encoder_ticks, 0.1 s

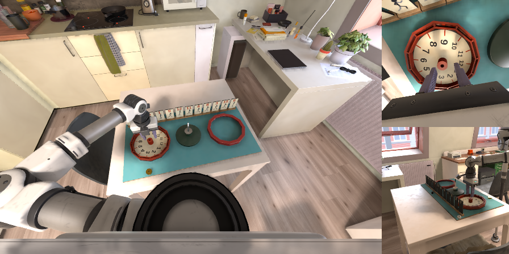R joints -87 90 101 117 95 80 -43, 616 205 822, 0 -1 -100, 21 -98 1, 42. Torso joints 638. Base. Head 0 54. Camera 243 0 1420, 59 0 -81, 0 -100 0
1058,3066,3199,3383,3133,2959,1561,42,638,0,0,2048,2048,2664

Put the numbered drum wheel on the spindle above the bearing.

1049,3063,3207,3376,3139,2953,1576,42,638,0,0,2048,2048,2664
